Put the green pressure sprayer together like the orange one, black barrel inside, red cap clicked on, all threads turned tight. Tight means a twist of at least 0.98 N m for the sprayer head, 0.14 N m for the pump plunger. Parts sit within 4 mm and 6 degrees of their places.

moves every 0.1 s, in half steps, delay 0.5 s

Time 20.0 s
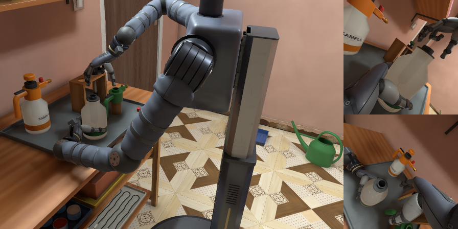C530 R437635550500600500401500484089t515495624i524599626m506599625r490540564l479539558e507566622 L431674527571521567565514426095t515504625i521389619m504398626r488398622l472396602e473645434

R504530518500500500500
R498514504
hold
hold
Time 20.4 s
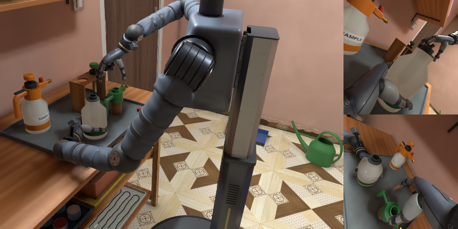C530 R443643571500600500403500474089t515494624i524599626m506599625r490540566l479539560e526570627 L432674527571521567565514426095t515504625i521389619m504398626r488398622l472395601e473645434

hold
R500500500
R500506500t500506500i500496500m500495500 Li500510503r499505501
R499516498
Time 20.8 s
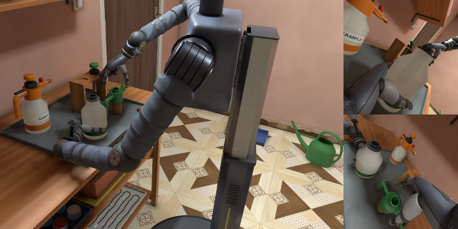C530 R444649575500600500403500474089t515494624i524599626m506599625r490540566l479539560e527571627 L431674527571521567565514426095t515504625i521389619m504398626r488398622l472395601e473644434

R499532498t500506500m500495500
R498548501t500505500i500497500m500495500
R498552501t500506500i500497500m500495500
R500540500t500506500i500497500m500495500
R500524500t500505500i500497500m500495500
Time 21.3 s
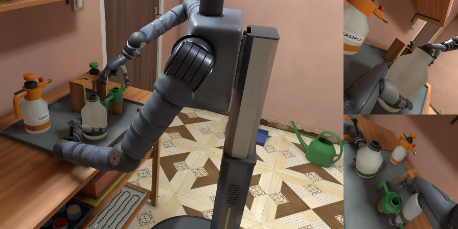C530 R444650575500600500403500474081t515499624i524595626m506595625r490540566l479539560e526571627 L432674527571521567565514426095t515504625i521390619m504398626r487398622l472395601e473644434

Rt500505500i500497500m500495500
Rt500505500i500497500m500495500
Rt500505500i500497500m500495500
Rt500499500i500497500m501500500 Li501508503m500525499r500506501
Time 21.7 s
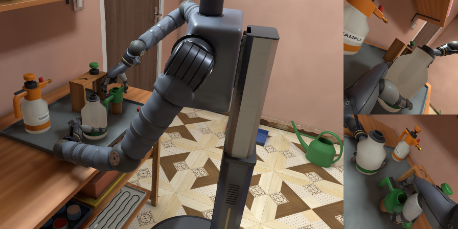C530 R444660575500600500403500474071t515505624i524592626m506590625r490540566l479539560e523575626 L431674527571521567565514426095t515504625i521390619m504398626r487398622l472395601e473644434

Rt500499500i500497500
Ri500497500
Ri500496500
hold
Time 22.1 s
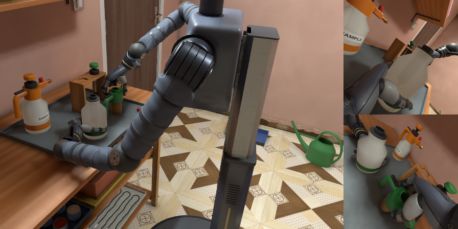C530 R444662575500600500403500474063t515509624i524589626m506585625r490540566l479539560e522575626 L432674527571521567565515426095t515504625i521390619m504398626r487398622l472395601e473644434

Ri500496500
Rt501514499i500495499m499494499r500501499l500500499
Rt502530496i499488499m499486498r500500497l501500497
R500496500t503542490i498482498m499480496
R500484500i498481497m500481495r500500497
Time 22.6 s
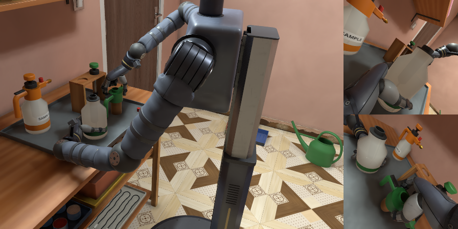C530 R444661575500600500403500474062t515508624i524584626m507586625r490540566l479539560e522575626 L432674527571521567565514426095t515504625i521390619m504398626r488398622l472395601e473644434

R499462498t503541489i498478496m500478494r500500497l501500497
R499434498500498500500r500500497
R498412491500488500500i498478497r500500497
R502398473500472500500i498479497m499479495r500500497l500500498
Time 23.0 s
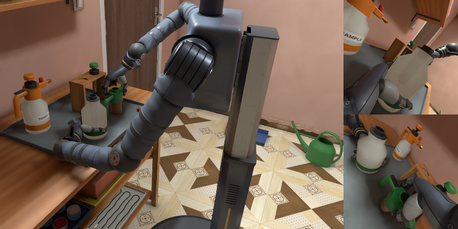C530 R444661575500600500403500474057t516512624i524584625m506584625r490540564l479539558e522575626 L431674527571521567565514426095t515504625i521390619m504398626r488398622l472395601e473644434

R504404446500456500500e499460498 Lt498466501i500507503r500507502
R505426415500448500500
R497452393500456500500t502541488m500479495r499501498l500501498
R484478386499476498500 Lr500505501
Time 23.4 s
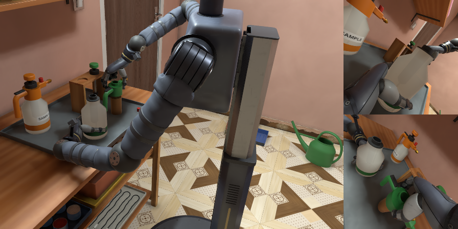C530 R444648574500600500404500471057t515511625i524583625m506583625r491540560l480539555e527571627 L432674527571521567565514426095t515504625i521390619m504398626r488398622l472395601e473644434

R470494387499490498500e388474461
R455500398e386476449
R448500414r500502499l500501499 Le498498494
R450500433
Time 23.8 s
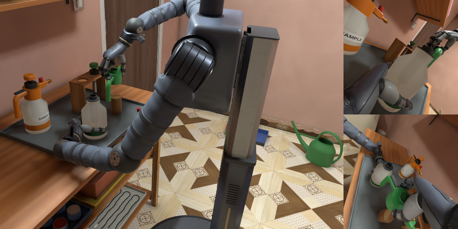C530 R444631557499600500419500441057t516512625i523583625m506583625r490540558l479539553e520563625 L432674527571521567565515426095t515503625i521389619m504398626r488398623l472395601e473645434

R459500451
R472500471
R485498487
R493498495
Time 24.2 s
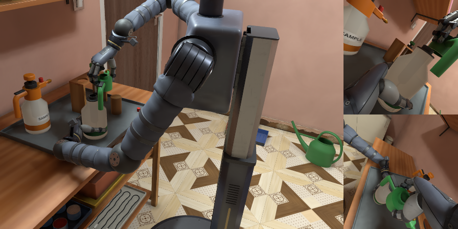C530 R436631535500600500422501437057t515512624i524583625m506584625r490541557l479540552e496558615 L432674527571521567565515426095t515503625i521389619m504398626r488398623l472395601e473645434

hold
hold
hold
hold
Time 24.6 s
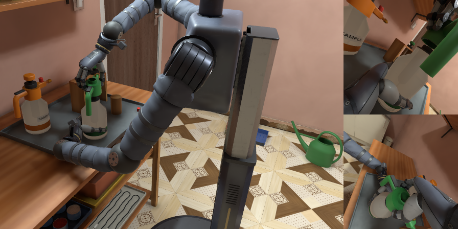C530 R429631527500600500422500437057t515512624i524583625m506584625r490542556l478541551e487558609 L432674527571521567565515426095t515503625i521389619m504398626r488398623l472395601e473645433

R501502502
R501506502
R501508502499498498500
R501510502
R500510500497498500500
R500510500497498500500
R501510502499498498500
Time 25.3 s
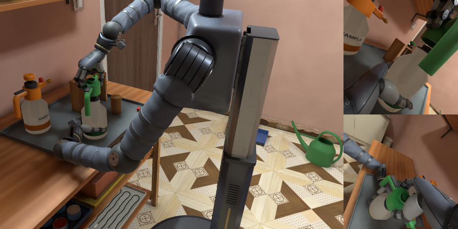C530 R429631527500600500422500437057t515512624i524583625m506584625r490542556l478541551e487559609 L432674527571521567565515426095t515503625i521389619m504398626r488398623l472395601e473645433

R501512502
R500512500
R500510500
R500510500
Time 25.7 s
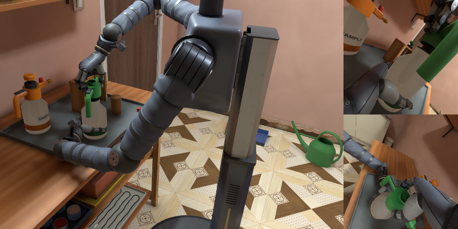C530 R430633527501600498423499436057t515512624i524583625m506584625r490542556l478541551e487560609 L431674527571521567565515426095t515503625i521389619m504398626r488398623l472395601e473645433

R498510501
R500510500
R500512500
R500512500
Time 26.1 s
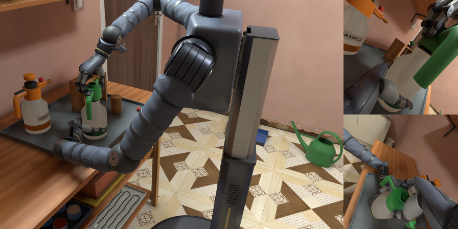C530 R430636527502600498423500436057t515512624i524583625m506584625r490542556l478541551e487562609 L431674527571521567565515426095t515503625i521389619m504398626r488398623l472395601e473645433

R500512500
R500508500
R500500500 L500500500500500500500
hold
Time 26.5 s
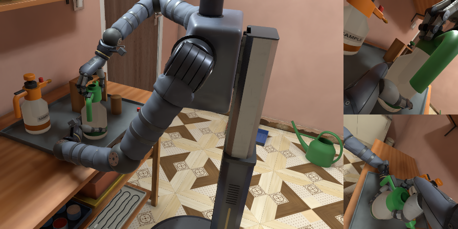C530 R430638527501600498423500436057t515512624i524583625m506584625r490542556l478541551e486563609 L431674527571521567565515426095t515503625i521389619m504398626r488398623l472395601e473645433

hold
R501500502
hold
Lt496467501i500507503r500506501
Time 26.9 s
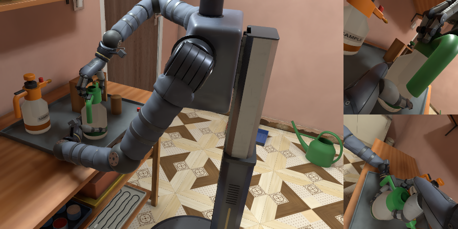C530 R430639527501600498423500436056t515512624i524583625m506584625r490542556l478541551e486564609 L432674527571521567565515426095t516503625i521389619m504398626r488398623l472395601e473645434

hold
R500500500500512500500
R500502500499528498500
R500502500499552498500e493532498
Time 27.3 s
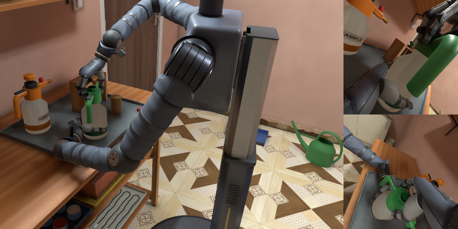C530 R430639527501600498423500436057t515512624i524583625m506584625r490542556l478541551e486564609 L432674527571521567565515426095t516503625i521389619m504398626r488398623l472395601e473645434

R501502502502578499500
R500502500502598499500
R499502498500608500500
R499502498500612500500
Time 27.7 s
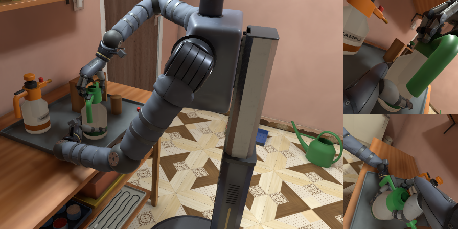C530 R430639527502600498417500444056t512512624i524583625m506584625r490542556l478541551e486565609 L432674527571521567565515426095t515503625i521388619m504398626r488398623l472395601e473645434

R499502498502612499500t507540489m500478495r500501500l500501500
R500502500502612499500e436512408
R500502500502612499500e442470403 Le503502498
R500502500502612499500e451440401
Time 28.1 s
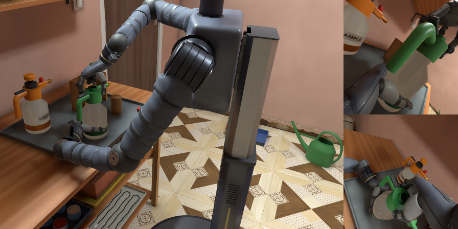C530 R430639527500600497400500508056t512512624i524583625m507584625r490542556l478541551e478572602 L432674527572521567565515425095t515503625i521388619m504398626r487398623l472395601e473645434

R500502500500612497500e464434409
R498502501500612497500t507541489i497478497e475456423
R498502501502612499500e484486444
R500502503500612500500e489504463
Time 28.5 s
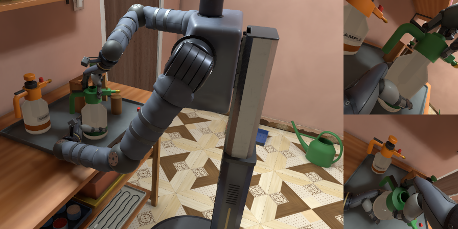C530 R430639527498600497440501580057t513512624i525583625m508584625r490543556l478542551e465573583 L432674527572521566565515425095t515503625i521388619m504398626r488398623l472395601e473645434

R500500503500610500500e495506481
R501502502499610498500t508541489
R501502502499612498500
R500502503500612500500e505520526
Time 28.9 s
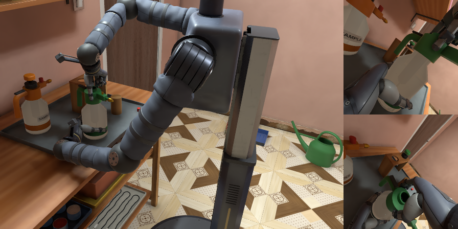C530 R429639527498600500520500598057t513512624i525582625m508584625r490543556l478542551e459563566 L432674527572521567565515425095t515503625i521388619m504398626r488398623l472395601e473645434

R500502503500610500500
R500502503500610500500
R501502504500612500500
R502502503498612501500
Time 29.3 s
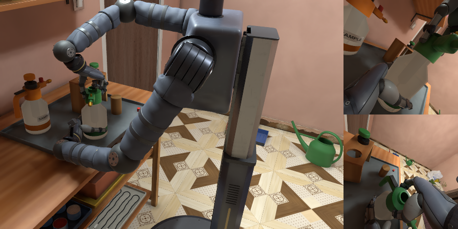C530 R429639527499600502587500550057t515511624i525583626m508584625r490543556l478542551e458567565 L432674527572521567565515425095t515503625i521388619m504398626r488398623l472395601e473645434

R502502503498612501500
R501502502498612501500
R501502502498612501500
R501502502498612501500
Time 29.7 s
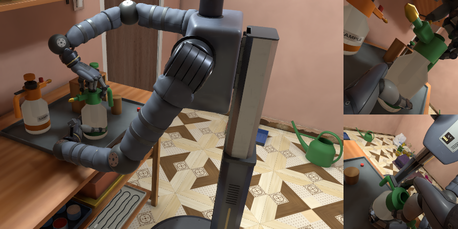C530 R429639527501600503595500469057t515512624i524583626m507584625r490543556l478542551e462570576 L432674527572521567565515425095t515503625i521388619m504398626r488398623l472395601e473645433

R502502503500610500500
R503502500498600501500
R503502500500588503500t507541488i496478496e526418507
R502502499501576502500
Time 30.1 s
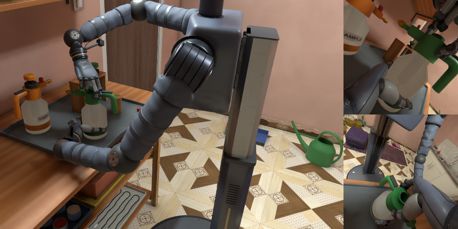C530 R429640527502600501540500408057t515512624i524583626m507584625r490543556l478542551e473568595 L432674527572521567565515425095t515503625i521388619m504398626r488398623l472395601e473645433

R503502498498556501500
R504500499498536501500e489410437
R501500502500518500500
hold
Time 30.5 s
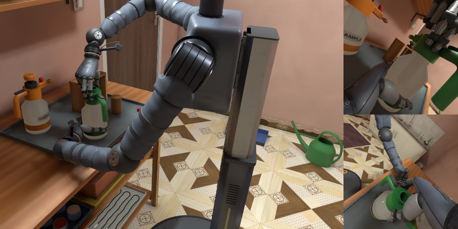C530 R430640527503600499466500406057t516512624i524583626m507584625r490543556l478542551e482556603 L432674527572521566565515425095t515503625i521388619m504398626r488398623l472395601e473645434

hold
hold
Rt503528495i499485499m500486498
R502498499t500507500i500497500m500497500
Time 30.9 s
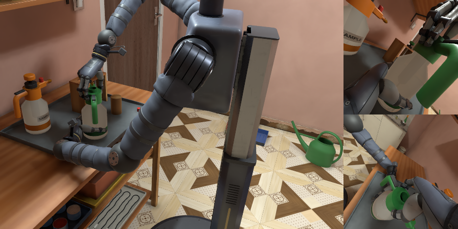C530 R430640527502600498440500420057t517511624i523583625m507583625r490543556l478542551e480538593 L432674527572521567565515425095t515503625i521388619m504398626r488398623l472395601e473645434

R500484500t500499500i500501500m500501500e505484493
R500468500t500498500i499502500m500502500e514478499
R499448498500496500500t500497500i499503500m500503500
R502444499500488500500t500494500i500505500m500505500r500500501l500500501
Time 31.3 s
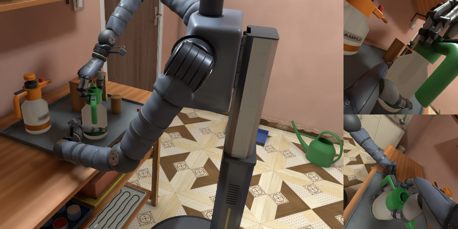C530 R430640527502600498440500420057t517511624i523583626m507583625r490543556l478542551e480538593 L432674527572521567565515425095t515503625i521388619m504398626r488398623l472395601e473645434

R500462500500466500500t499487500i500513500m500513500r500497503l501498503 Lt498467501i501508503
R498484501500442500500t499482499i501518499m500519500r500498506l501497504
R497498505500420500500t499484498r500500505l500499503
R497500502500404500500i501507498r500500503l500499502
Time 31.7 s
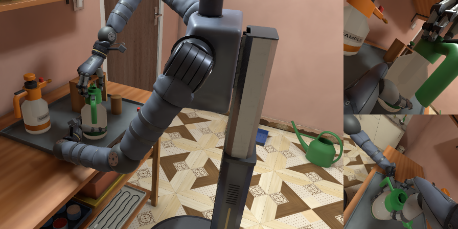C530 R430634527502600498440500420062t517509624i523586626m507586626r490543556l478542551e483535594 L431674527571521567565515426095t515503625i521388619m504398626r488398623l472395601e473645433

R500500500500394500500r500500502l500500502
R500500497500390500500r500500502
R500502497500388500500i500503499r500500502
R500502497500386500500r500500502l500500502
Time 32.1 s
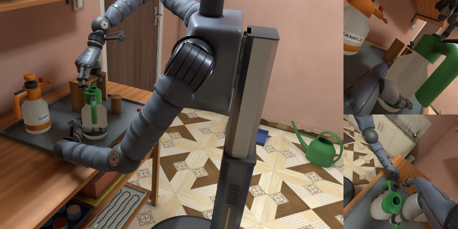C530 R430628527502600500477500403096t516491624i523604625m507604626r490541561l478540555e483552603 L431674527571521567565515426095t515503625i521388619m504398626r488398623l472395601e473645433

R502500499502386499500e442502406
R500500500503386500500r500500502
R500500500502386503500r500499501l501500501
R500502500502388503500r500499501l501500501
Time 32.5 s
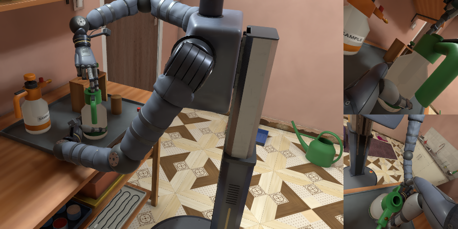C530 R429628527502600500556499417096t516487623i524602626m507606626r490541564l478540557e471563593 L432674527571521567565515426095t515503625i521388619m504398626r488398623l472395601e473645433

R500500500504388502500e483476440
R500500500504386502500e490462449
R500498500503386500500e499452463
R500498500501388502500
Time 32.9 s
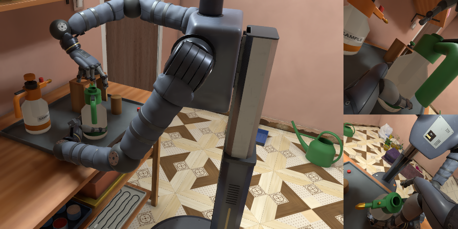C530 R429628527500600500599500488096t516487623i524604625m507606626r490541566l478539558e462564575 L431674527571521567565515426095t515503625i521388619m504398626r488398623l472395601e473644434

R501500502501388502500
R501500502500388500500e514462514
R501500502500388500500
R500500500500390500500
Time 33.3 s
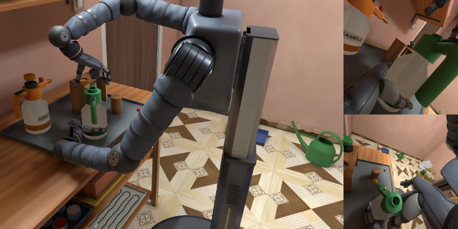C530 R429628527499600501574500568096t516487623i524604625m507606626r490540566l479539559e459557564 L431674527571521567565515426095t515503625i521388619m504398626r488398623l472395601e473645434

R500500500500400500500e524484553
R501498502500414500500
R501500502501438502500
R500500500501462502500
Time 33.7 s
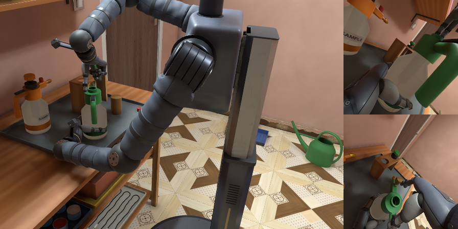C530 R429628527498600499497501600096t516487623i524604625m507606626r490540566l479539559e462549567 L431674527571521567565515426095t515503625i521388619m504398626r488398623l472395601e473645434

R499500498500482500500
R500500500500494500500
R500500500
hold
